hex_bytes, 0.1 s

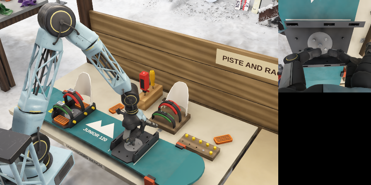R -86 1145 1221, 3 100 4, 65 -5 76, 16, tips 0 -21 158, 30 124 157, 0 19 160, -30 121 160. Base. Camera 1239, -4 58 81, 100 6 0

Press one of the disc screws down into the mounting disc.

7F180B81C8028047AAE6180080D7FF8008008008007F28018008037F4800800800
